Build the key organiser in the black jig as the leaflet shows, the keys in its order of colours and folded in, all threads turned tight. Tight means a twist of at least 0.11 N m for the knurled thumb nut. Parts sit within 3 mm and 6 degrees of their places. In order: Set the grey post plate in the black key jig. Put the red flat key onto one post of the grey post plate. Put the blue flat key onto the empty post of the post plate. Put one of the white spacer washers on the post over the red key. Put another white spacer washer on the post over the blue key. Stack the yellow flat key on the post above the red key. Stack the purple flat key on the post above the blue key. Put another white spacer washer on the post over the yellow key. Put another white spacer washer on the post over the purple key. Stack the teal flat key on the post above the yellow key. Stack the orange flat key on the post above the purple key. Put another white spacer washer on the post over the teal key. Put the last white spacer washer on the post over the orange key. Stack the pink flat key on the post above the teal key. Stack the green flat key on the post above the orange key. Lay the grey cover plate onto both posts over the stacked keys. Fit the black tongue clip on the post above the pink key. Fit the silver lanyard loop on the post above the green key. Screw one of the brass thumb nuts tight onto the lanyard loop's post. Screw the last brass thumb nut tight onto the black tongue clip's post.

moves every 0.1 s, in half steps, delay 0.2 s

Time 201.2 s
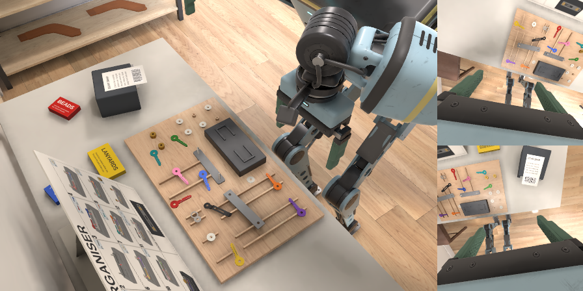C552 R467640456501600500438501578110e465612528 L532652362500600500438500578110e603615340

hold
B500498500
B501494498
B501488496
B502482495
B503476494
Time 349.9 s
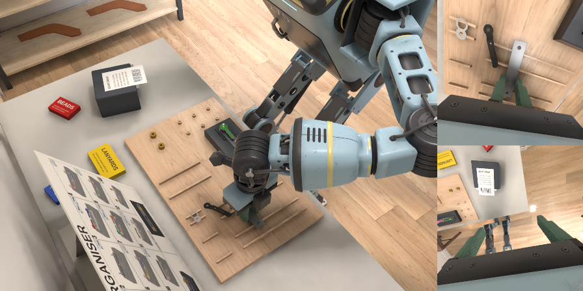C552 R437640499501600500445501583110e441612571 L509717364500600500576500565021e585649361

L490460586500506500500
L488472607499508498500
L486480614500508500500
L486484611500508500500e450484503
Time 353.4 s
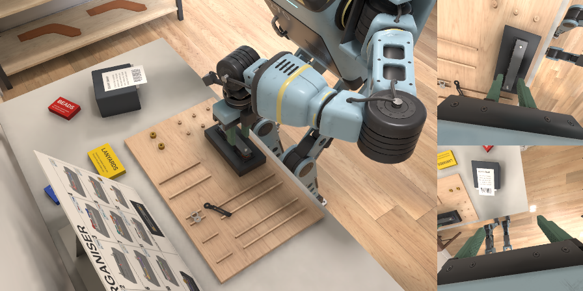C552 R437640499501600500445501583110e441611571 L503703408500600499578501563024e565642363

L491506459497402500500e507494500
L490506460497400500500
L490504460497402500500
L491510459497402500500
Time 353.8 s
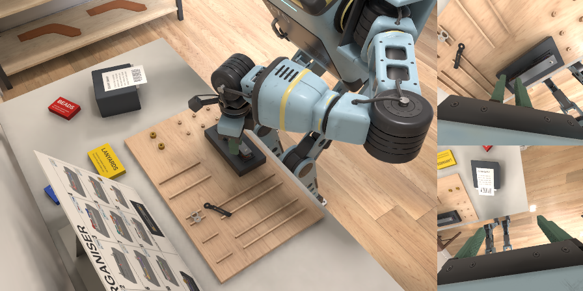C552 R437640499501600500445501583110e441612570 L501702400501600499518501598020e567641363

L491508459497402500500e504500499
L491508459497400500500e503496500
L490506460494402499500
L491508459494400499500
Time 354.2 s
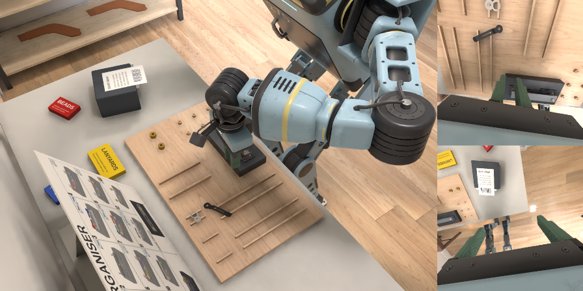C552 R437640499501600500445501583110e441612571 L500704391503600499447503585020e569642363

L491508459494400499500
L491508459494402499500e496498501
L490508460493402500500e496498501
L490508460492402503500e496500501
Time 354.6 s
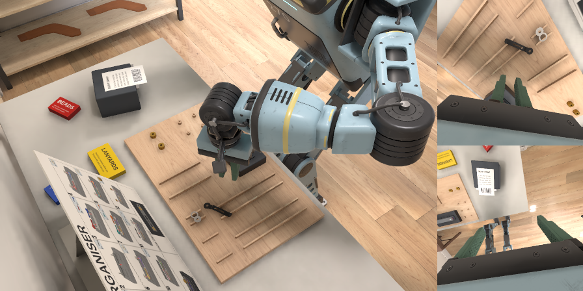C552 R437640499501600500445501583110e441612571 L498706381505600498403505525020e569643363

L491508459494402502500e496500501
L490506460493406500500
L491508464493412500500
L493506470494426502500
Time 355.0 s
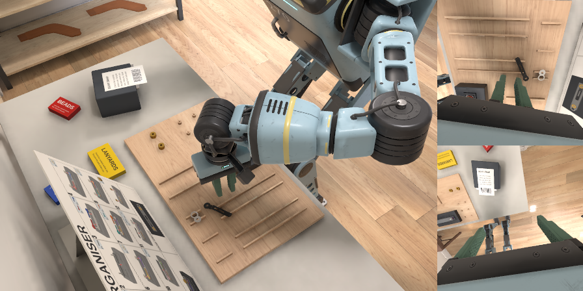C552 R437640499501600499445501583110e441612571 L496707372506600498412504453020e568642363

L496504475496442501500
L498508484496460501500
L498510491497478500500
L499508496
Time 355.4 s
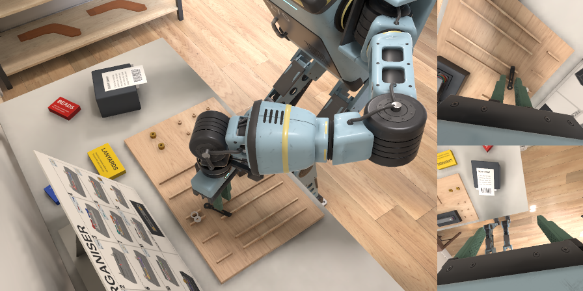C552 R437640499501600500445501583110e441612571 L494708367507600497443502418020e566644363

L499504498500498500500
L500500500e503492500
hold
hold
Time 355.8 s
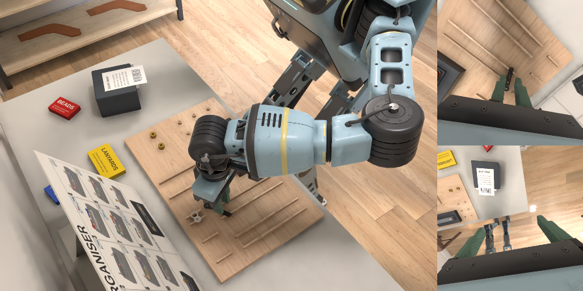C552 R437640499501600500445501583110e441612571 L494710366508600497452501412020e566644363

L500502500500500500500
hold
hold
L506516498500500503500
L509532496
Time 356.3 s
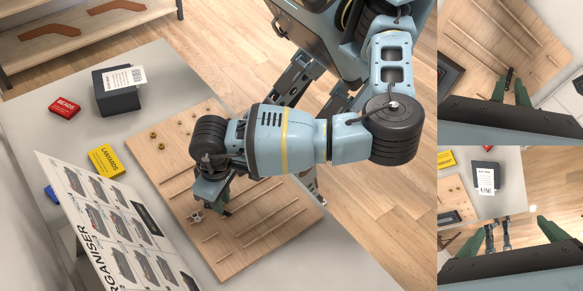C552 R437640499501600500445501583110e441611571 L494710366507600497452501412020e566643363

L508534497500500503500
L502524499
hold
hold
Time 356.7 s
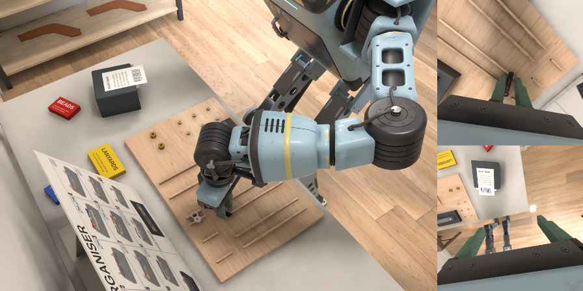C552 R437640499501600500445501583110e441611571 L495715365506600497452500412020e568646363

L500500500500500500480
hold
hold
hold
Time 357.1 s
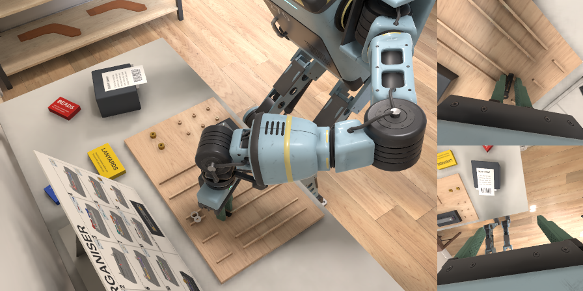C552 R437640499501600499445501583110e441611571 L495717365505600496452499412016e568646363

hold
hold
L500478507503512500500
L499458516503530500500
L502462529503560500500
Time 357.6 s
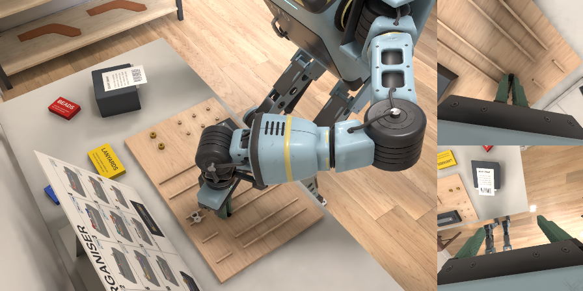C552 R437640499501600500445501583110e441611571 L495716365505600497451500413010e568646363

L506480541504588499500e503488500
L507488545506602498500
L505488546506606498500
L507490550506606498500
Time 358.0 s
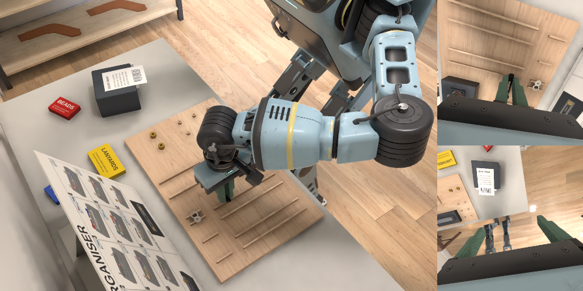C552 R437640499501600499445501583110e441611571 L496709372504600497414502449010e569644363

L506488548504606499500e500492500
L506488548504606499500e494488502
L506486548504606499500e496496501
L506486548504606499500e496496501
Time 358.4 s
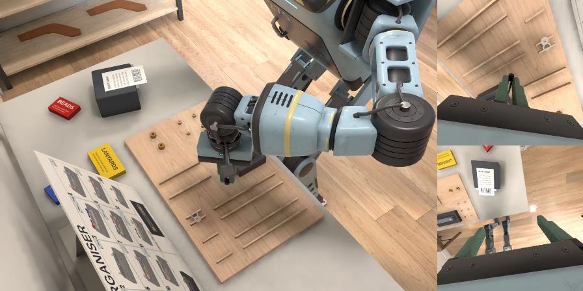C552 R437640499501600500445501583110e441611571 L497707383503600498404503527010e569643363

L507490550503608498500e491494502
L505486549503606500500e491496502
L506490548503606500500e491494502
L506488548503606500500
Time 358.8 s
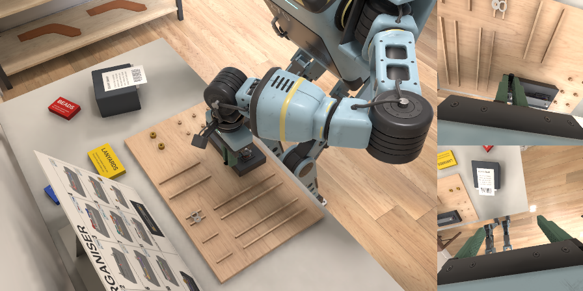C552 R437640499501600499445501583110e441611571 L499704393502600498452502588010e568642363

L506488548502606499500
L507488545502604499500
L505490544503600500500e485494504
L505492539503586500500
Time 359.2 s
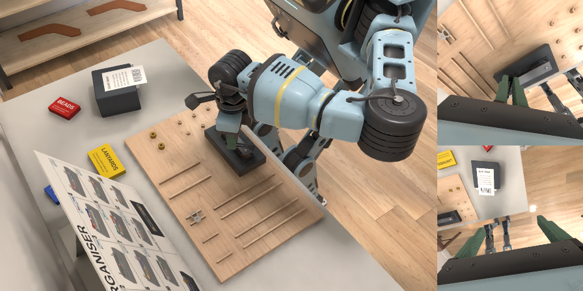C552 R437640499501600500445501583110e441611571 L500701404501600499530501595010e565641364

L503498530500566500500
L503508520500542500500
L502516509501522502500
hold
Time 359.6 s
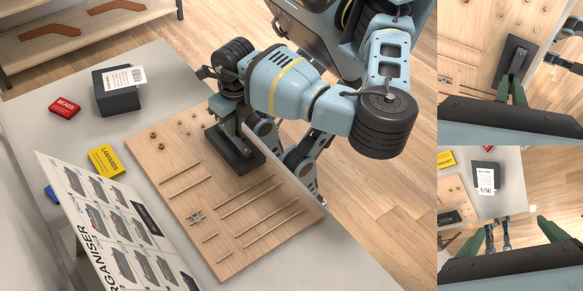C552 R437640499501600500445501583110e441611571 L501700411500600500575500566010e562640364

L500504500500502500500
hold
hold
hold
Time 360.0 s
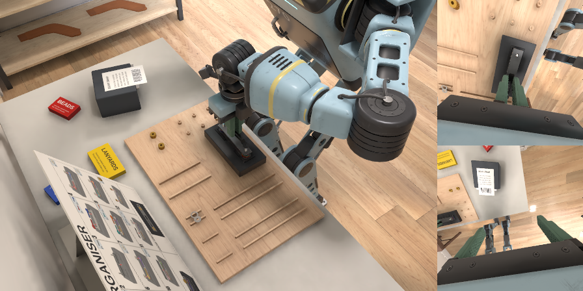C552 R437640499501600500445501583110e441611571 L501702412500600500581500558010e561642364

Re500508497 L500512500
L500522500
L500520500
L500512500
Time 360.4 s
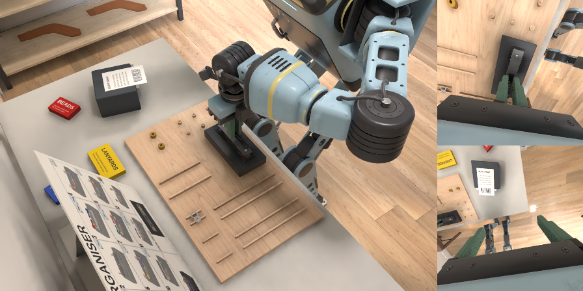C552 R437640499501600500445501583110e441612571 L501704412500600500581500558010e561643364

hold
hold
hold
L500504500
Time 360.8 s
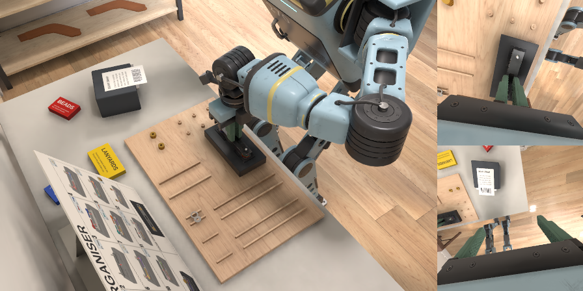C552 R437640499501600500445501583110e441612570 L501706412500600500581500558010e561645364

L500506500
L500506500
L500502500500500500510
hold
hold
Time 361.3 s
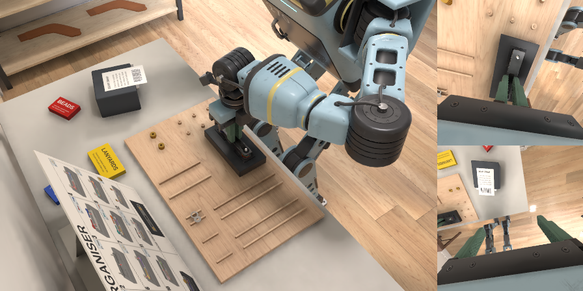C552 R437640499501600500445501583110e441612570 L501707412500600500581500558010e561645364

hold
hold
hold
L493480488500490500500
L487466470500474500500
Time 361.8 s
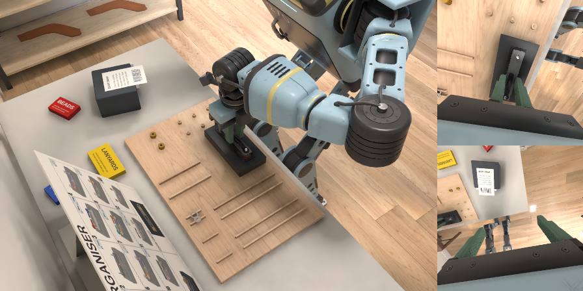C552 R437640499501600500445501583110e441612570 L501707412500600500581500558020e561645364

L470480435500442500500
L456504403500412500500e515498496
L450516387500398500500
L449518383500396500500
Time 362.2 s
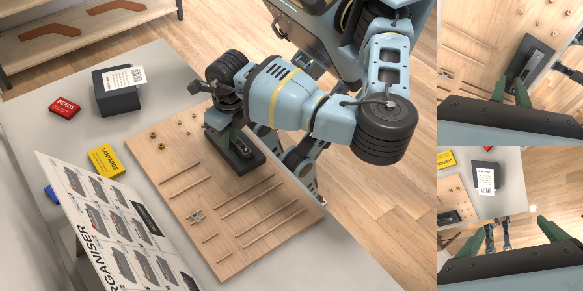C552 R437640499501600499445501583110e441612570 L497703402500600500559500581020e563644364

L451520386500400500500
L452516391498404501500e476506505
L457514407498416501500e470504507
L466510425498434501517e473502508
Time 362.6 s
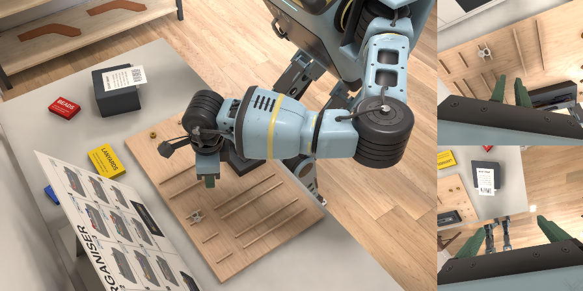C552 R437640499501600500445501583110e441612571 L486707377500600501487499599020e562646364

L478512454498458501500e479506506
L489514476498476501500
L496510491
L498500497498498501500
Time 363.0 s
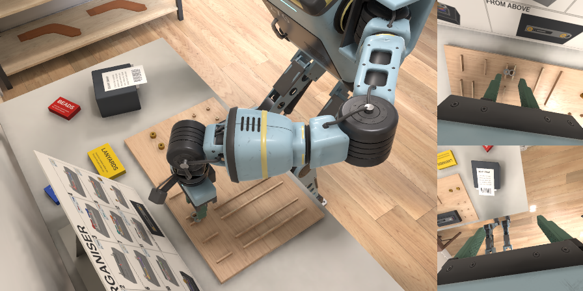C552 R437640499501600500445501583110e441612570 L480710363500600500446500584037e557647365

hold
hold
hold
L500518500
L498532501
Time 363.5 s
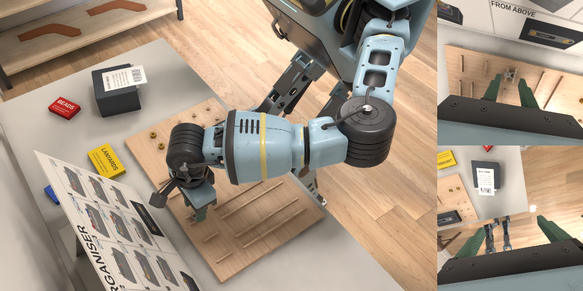C552 R437640499501600499445501583110e441612570 L480711362500600499444500583037e556648365

L498534501
L499522498
L500510500
hold
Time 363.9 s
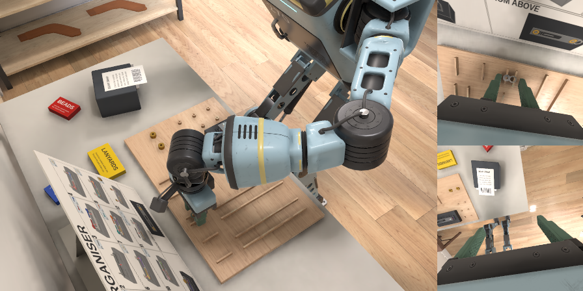C552 R437640499501600500445501583110e441612570 L479716363500600499444500583037e556650366

hold
L500502500502500499490
hold
L500500500500500500500
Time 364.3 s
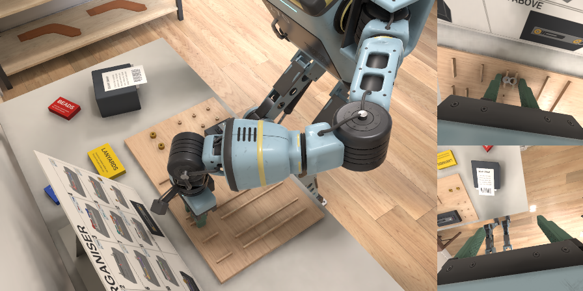C552 R437640499501600500445501583110e441612570 L479717363500600499444500583037e555651366

hold
hold
hold
L501474504
L505448516
